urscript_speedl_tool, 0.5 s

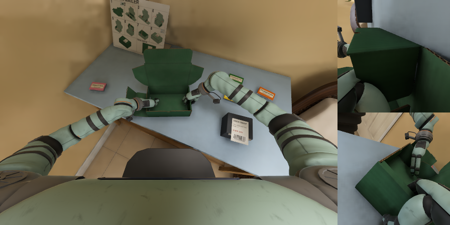R 120 565 322, 0 100 -1, -100 0 -2, 11, tips 13 31 103, 18 54 105, 4 55 105. L -102 569 342, -1 72 70, -100 0 -1, 46, tips 13 -4 104, 18 -63 105, 3 -63 105. Base. Head 0 57. Camera 1340, 0 91 42, 100 0 0

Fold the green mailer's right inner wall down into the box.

speedl(in_tool([-0.001, 0.000, 0.000, 0.00, 0.00, 0.00]), a=5) # right
rq_move(227) # right
set_thumb([0.000, 0.000, 0.000]) # right
set_index([0.000, 0.000, 0.000]) # right
set_middle([0.000, 0.000, 0.000]) # right
speedl(in_tool([-0.025, -0.002, -0.041, -0.03, 0.16, -0.02]), a=5) # left
rq_move(134) # left
set_thumb([-0.001, -0.015, 0.002]) # left
set_index([0.000, 0.000, 0.000]) # left
set_middle([0.000, 0.000, 0.000]) # left
set_base([0.000, 0.000, 0.000])
set_head([0.00, 0.00])
